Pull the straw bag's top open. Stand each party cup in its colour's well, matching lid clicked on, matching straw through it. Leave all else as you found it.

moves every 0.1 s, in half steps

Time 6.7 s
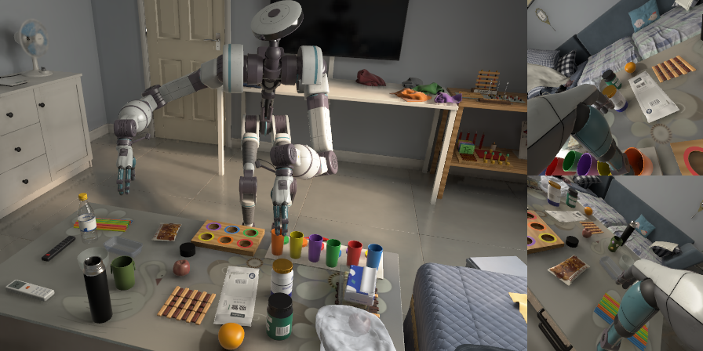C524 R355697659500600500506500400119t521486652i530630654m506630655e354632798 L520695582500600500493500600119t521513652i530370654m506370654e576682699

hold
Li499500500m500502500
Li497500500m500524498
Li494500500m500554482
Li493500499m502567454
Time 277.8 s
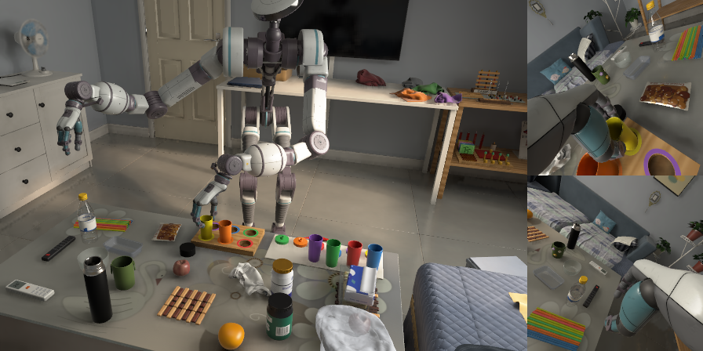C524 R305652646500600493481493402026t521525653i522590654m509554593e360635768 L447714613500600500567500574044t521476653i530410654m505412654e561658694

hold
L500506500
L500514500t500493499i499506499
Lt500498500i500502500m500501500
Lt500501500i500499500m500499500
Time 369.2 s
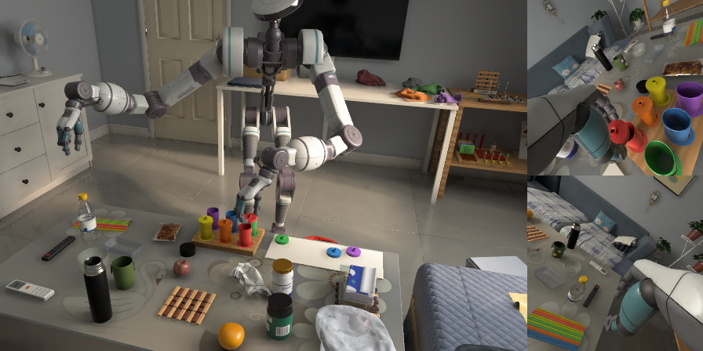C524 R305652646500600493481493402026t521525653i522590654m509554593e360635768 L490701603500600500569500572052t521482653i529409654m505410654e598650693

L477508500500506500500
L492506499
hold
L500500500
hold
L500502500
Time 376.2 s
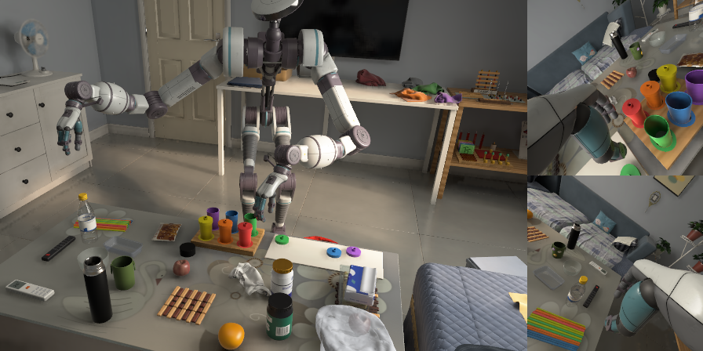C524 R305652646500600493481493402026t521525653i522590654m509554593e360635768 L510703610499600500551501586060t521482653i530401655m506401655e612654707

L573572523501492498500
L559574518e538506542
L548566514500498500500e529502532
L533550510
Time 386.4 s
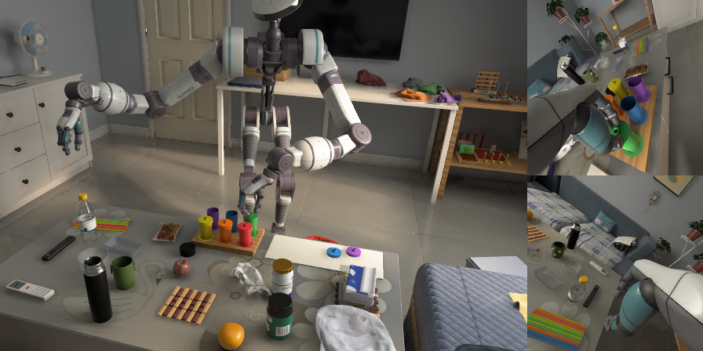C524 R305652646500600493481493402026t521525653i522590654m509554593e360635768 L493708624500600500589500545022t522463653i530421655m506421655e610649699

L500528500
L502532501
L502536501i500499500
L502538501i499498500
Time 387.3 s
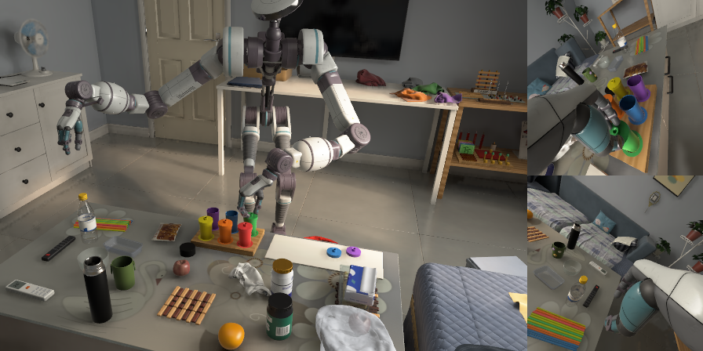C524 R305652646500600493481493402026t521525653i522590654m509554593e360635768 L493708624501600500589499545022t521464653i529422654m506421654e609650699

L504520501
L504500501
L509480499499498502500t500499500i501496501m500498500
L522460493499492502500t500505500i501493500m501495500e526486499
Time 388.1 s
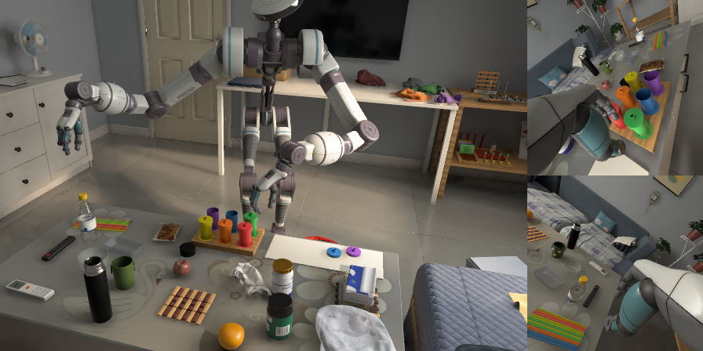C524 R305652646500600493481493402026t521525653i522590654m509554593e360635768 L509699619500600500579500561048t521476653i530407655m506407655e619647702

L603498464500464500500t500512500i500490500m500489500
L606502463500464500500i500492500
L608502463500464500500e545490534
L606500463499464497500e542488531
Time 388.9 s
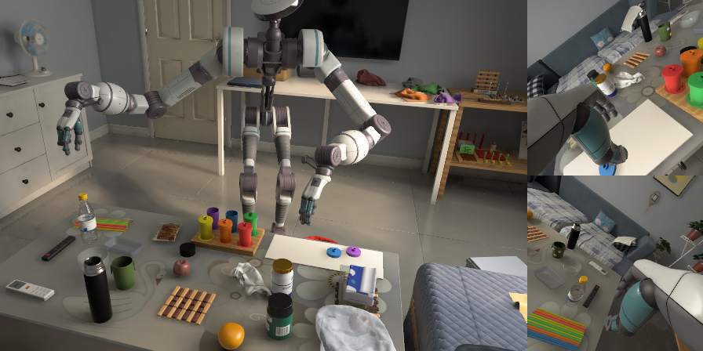C524 R305652646500600493481493402026t521525653i522590654m509554593e360635768 L554700603499600500538500592067t521486653i530398655m506398655e636643716

L589538467499480497500e515498518
L581558471498486499500e510500514
L574570474e505502510
L563572479
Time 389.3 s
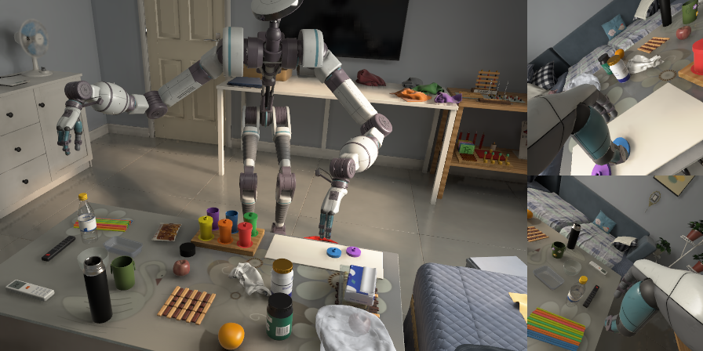C524 R305652646500600493481493402026t521525653i522590654m509554593e360635768 L571713597500600500530500595067t521486653i530398655m506398655e639643719

L554562482
L537546486
L524528492
L511514498
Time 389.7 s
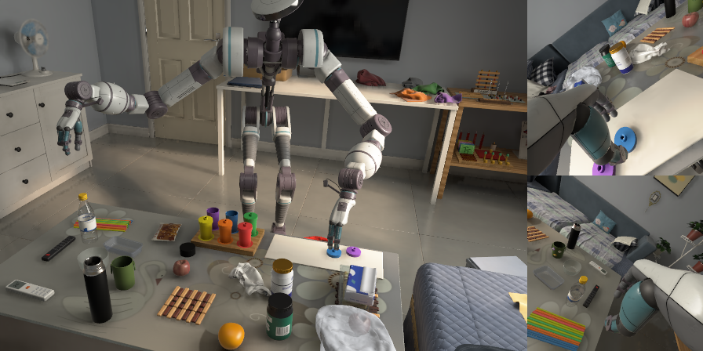C524 R305652646500600493481493402026t521525653i522590654m509554593e360635768 L579721595500600500530501595067t521486653i530398655m506398655e638644719

hold
hold
hold
L499510497
L499522497t501499500i500501500m500501500
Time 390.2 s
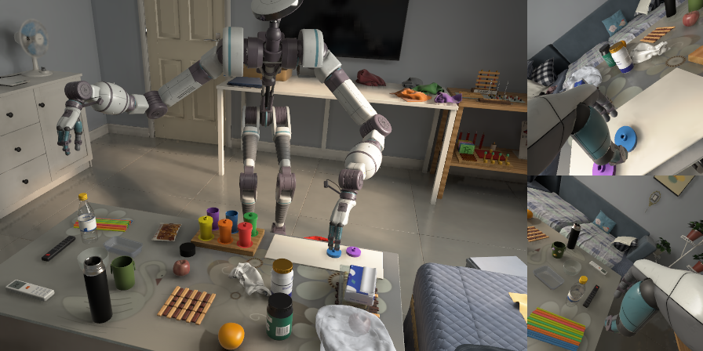C524 R305652646500600493481493402026t521525653i522590654m509554593e360635768 L579722595500600499530501595067t521486653i530398655m506398655e638644719

L498536499
L500542500
L500540500
L501530498
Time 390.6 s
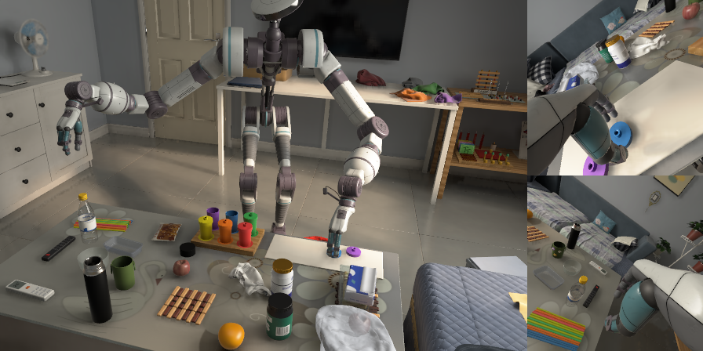C524 R305652646500600493481493402026t521525653i522590654m509554593e360635768 L579730595500600500530500595066t522485653i530398655m506399655e634647719

L498522499
L500514500
L502508501
hold
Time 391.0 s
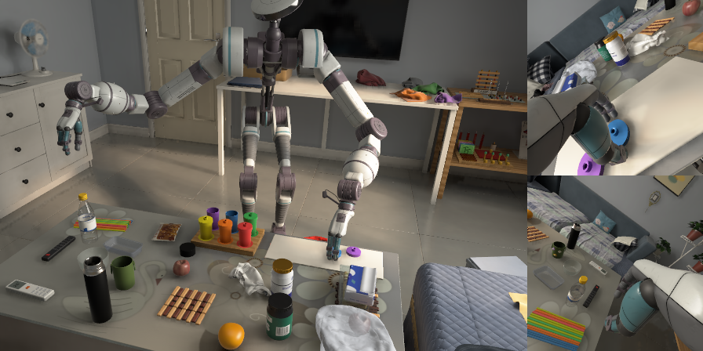C524 R305652646500600493481493402026t521525653i522590654m509554593e360635768 L579733594500600500530501595066t522485653i530398655m506399655e633648719

Lt499500500
L500504500t499499500i500502500m500502500
Lt499495500i500505500m500505500
L500504500500500500500m500505500
Li500505500m500505500
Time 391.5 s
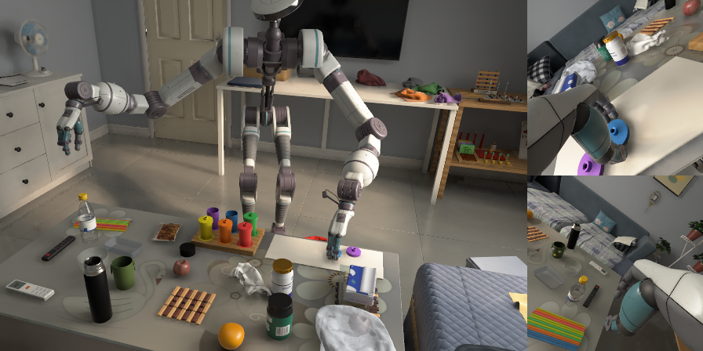C524 R305652646500600493481493402026t521525653i522590654m509554593e360635768 L578733594500600500530500595059t521483653i530402655m506404655e633648719

Lt500496500i500506500m500505500
Lt500496500m500505500
Lt500496500i500506500m500505500
Lt500500499i500506500m500501500
Lt500498500i500502500
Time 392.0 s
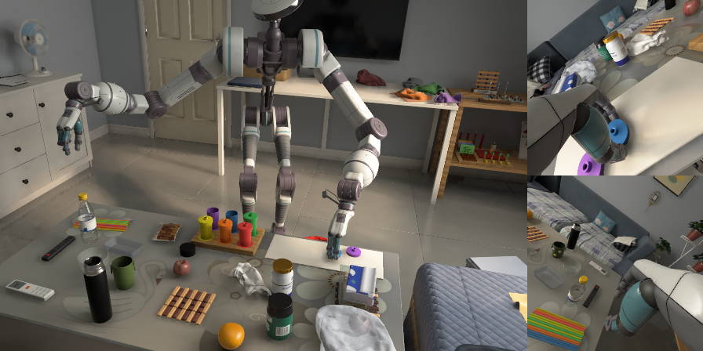C524 R305652646500600493481493402026t521525653i522590654m509554593e360635768 L578733594500600500530501595054t521483653i530408655m506408655e633648718

Lt500494499i500503499m500501499
Lt501489499i500504499m500503499
Lt501489499i500506499
L502504501t501489499m500504499
Li499507499
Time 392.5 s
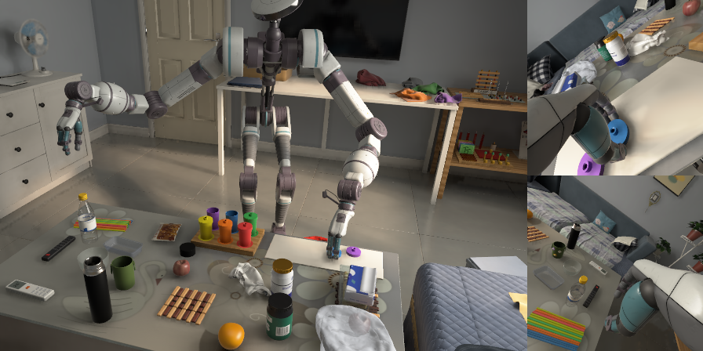C524 R305652646500600493481493402026t521525653i522590654m509554593e360635768 L579733594500600500530500595052t522481653i530408655m506409654e633648719

hold
hold
L499492502
L499478502
L490454503
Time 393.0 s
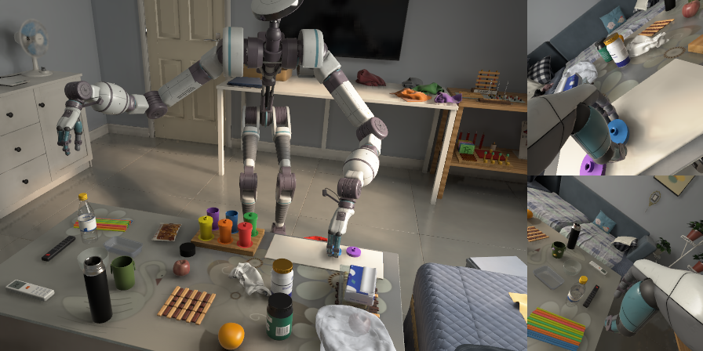C524 R305652646500600493481493402026t521525653i522590654m509554593e360635768 L578730595500600500530500595052t522481653i530408655m506409654e634647719

L481436506e519484501
L466422511e520482499
L458414514
L449414517
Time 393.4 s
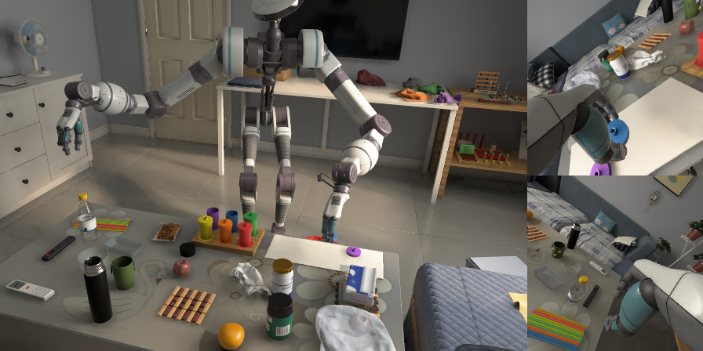C524 R305652646500600493481493402026t521525653i522590654m509554593e360635768 L571713597500600499530501595052t522481653i530408655m506409654e638644719

L439422520502502501500
L430438523502508501500
L423452524500512500500
L412472529500516500500e482504480
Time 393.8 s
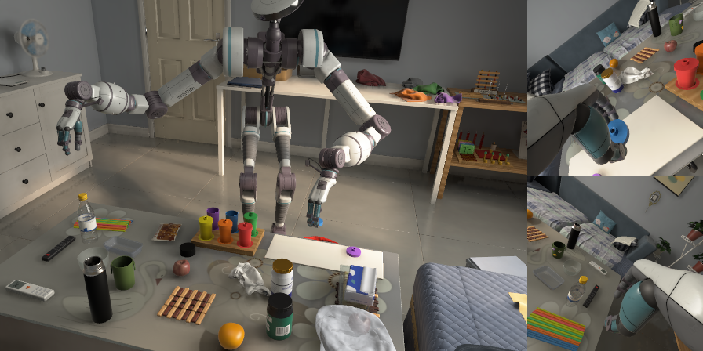C524 R305652646500600493481493402026t521525653i522590654m509554593e360635768 L555701602500600499536501593052t522481653i530408655m506409654e636644717

L405488531500522500500
L403496532502524501500
L400500533502526501500
L401500531500526500500
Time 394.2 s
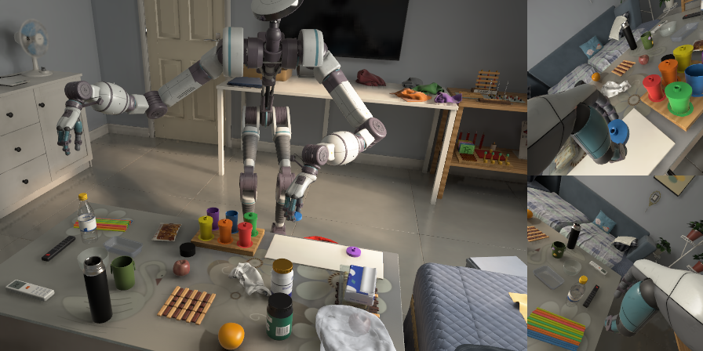C524 R305652646500600493481493402026t521525653i522590654m509554593e360635768 L534700609500600500552500585052t522481653i530408655m506409654e630646713

L398500532500526500500
L398498532500526500500t499489499e458508469
L400500533502526501500e459506468
L401500531502524501500e454508468
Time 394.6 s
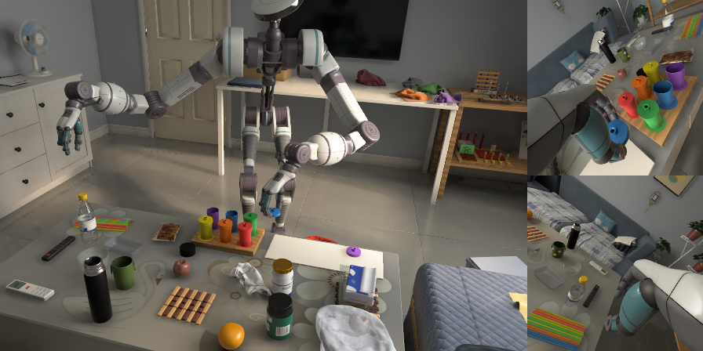C524 R305652646500600493481493402026t521525653i522590654m509554593e360635768 L513700616500600500568500574052t521481653i530408655m506409654e621648706

L400500533500524500500e449510470
L400498533499526502500
L400500533501526503500
L401500531502524501500
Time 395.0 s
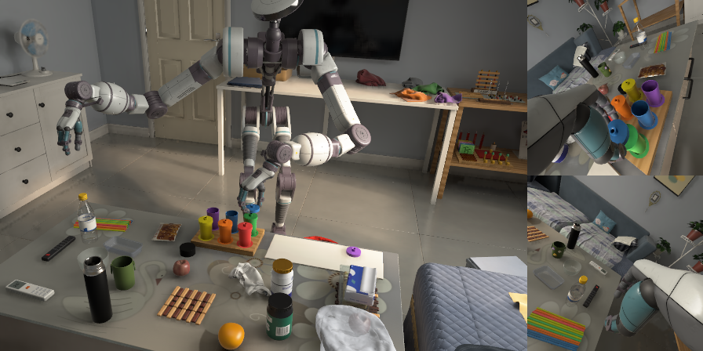C524 R305652646500600493481493402026t521525653i522590654m509554593e360635768 L491700623500600500580500560052t520481653i530408655m506409654e610651700

L403502530500524500500
L417504527500522500500
L436508523500516500500
L456508514499510502500
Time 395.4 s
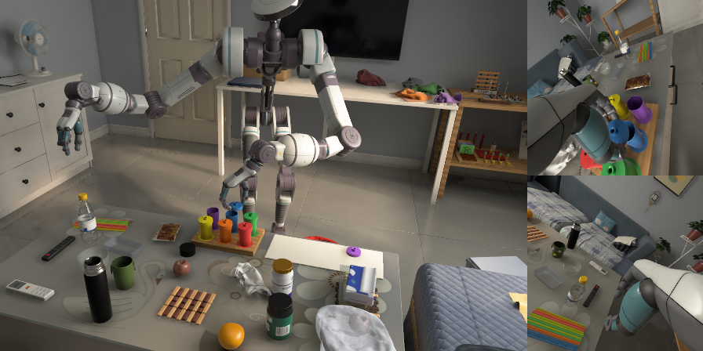C524 R305652646500600493481493402026t521525653i522590654m509554593e360635768 L475701628501600500588500548052t520481653i530408655m506409654e598652695

L476510508499506502500e486498493
hold
L498500499t501490499
hold
hold
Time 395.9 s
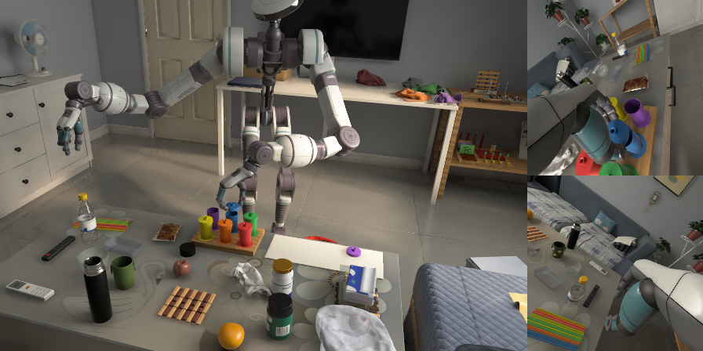C524 R305652646500600493481493402026t521525653i522590654m509554593e360635768 L472702629500600499589500546052t521481653i530408655m506409654e596652694

L499510502
L499520502
L497530501
L497532501
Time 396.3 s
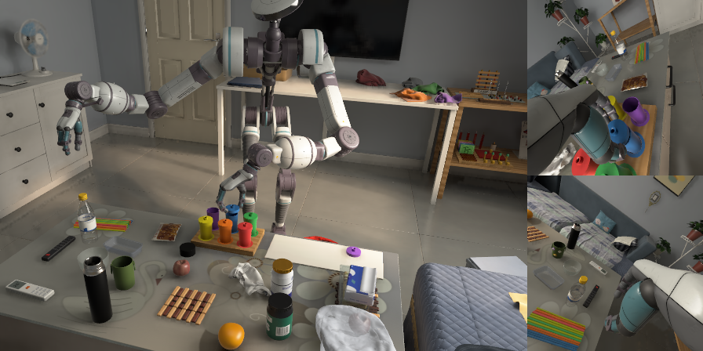C524 R305652646500600493481493402026t521525653i522590654m509554593e360635768 L472706629500600500589500546052t521481653i530408655m506409654e595653695

L497528501
L500520500
L500514500
L500514500t501492499i500505499m500502500
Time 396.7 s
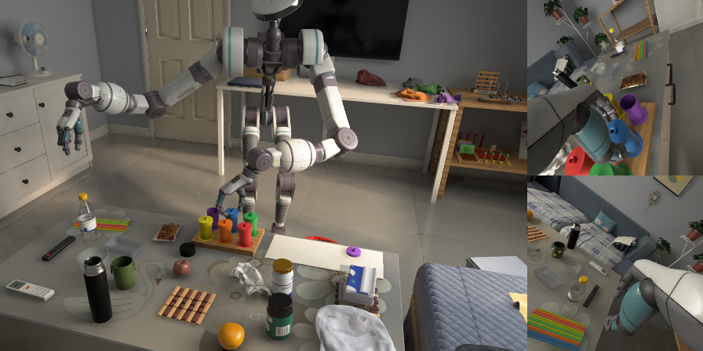C524 R305652646500600493481493402026t521525653i522590654m509554593e360635768 L472710629499600499589501546051t521481653i530409654m506409654e594654696

Lt500497500i500501500m500501500
Lt500501500i500499500m500499500
hold
Lt500501500i500499500m500499500
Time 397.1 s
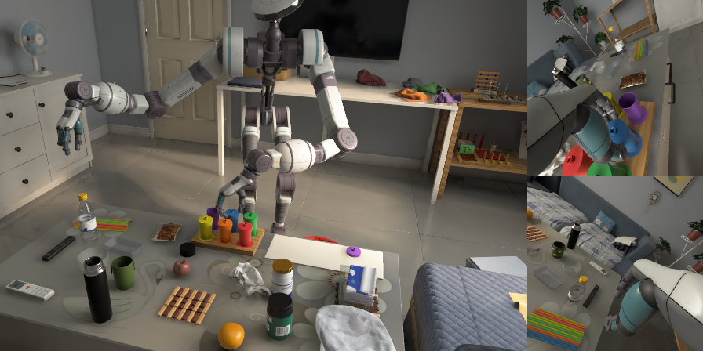C524 R305652646500600493481493402026t521525653i522590654m509554593e360635768 L472711629500600500589500547054t521482653i530407655m505408654e594654696

Lt500501500i500499500m500499500
Lt500503500i500497500m500497500
Lt500505500i500495500m500495500
Lt500503500i500496500
Lt501500500i500497500m500496500
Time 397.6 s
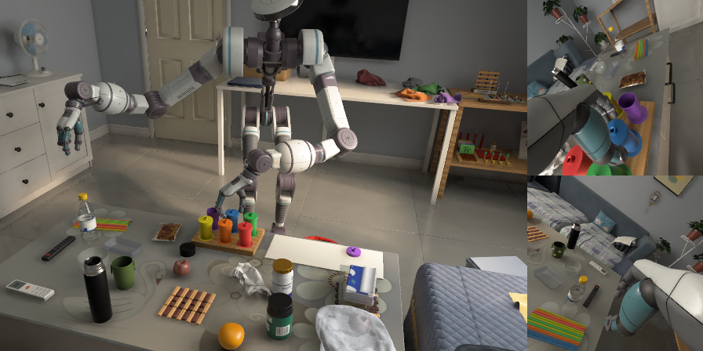C524 R305652646500600493481493402026t521525653i522590654m509554593e360635768 L472712629500600500589500547063t521487653i530402655m505403654e594654696

Lt500497500
hold
Lt500498500
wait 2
L500494500
L500488500
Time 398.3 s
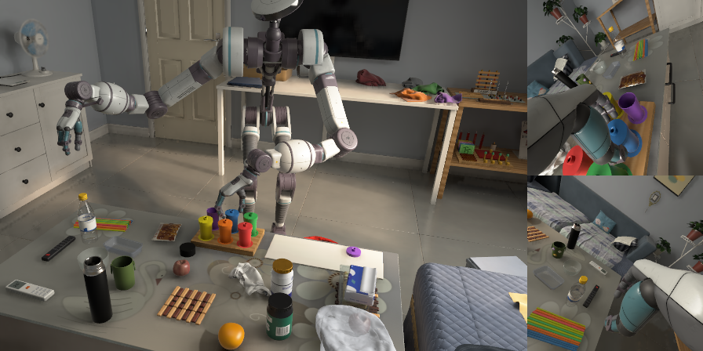C524 R305652646500600493481493402026t521525653i522590654m509554593e360635768 L472711629500600500589500547062t521484653i530401655m505401654e594654696

L502482501
L503480503
L503482503
L503486503
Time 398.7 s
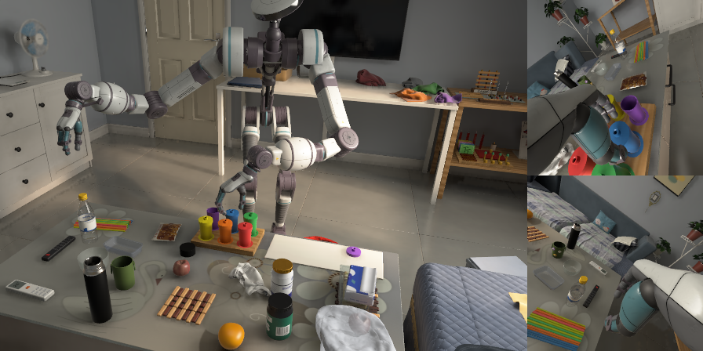C524 R305652646500600493481493402026t521525653i522590654m509554593e360635768 L472707629500600499589501547062t521484653i530401655m505401654e595653696

hold
hold
Lt500498500i500502500m501502500
Lt500495500i500505500m501505500
